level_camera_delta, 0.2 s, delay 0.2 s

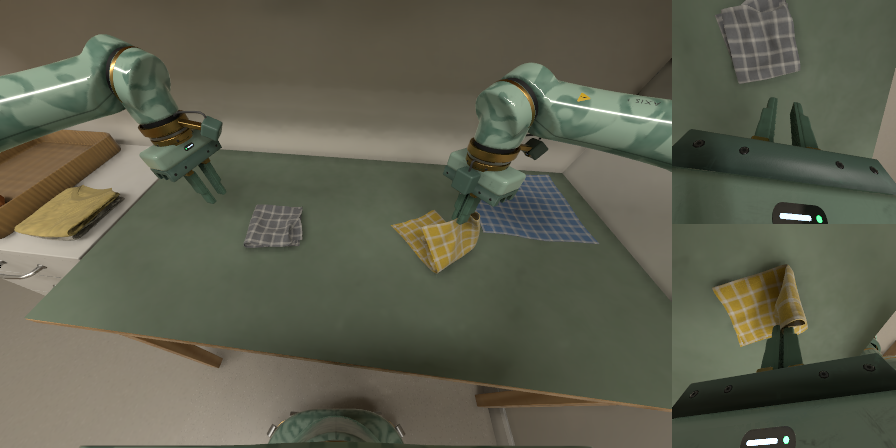R 253 338 303, 4 99 -10, 42 -11 -90, 2. L -251 313 345, 15 99 -4, -42 3 -91, 19. Base. Head 0 50. Camera 1253, 0 77 64, 100 0 0

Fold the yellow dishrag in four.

R489510522487500494498 L500500500 B500500500
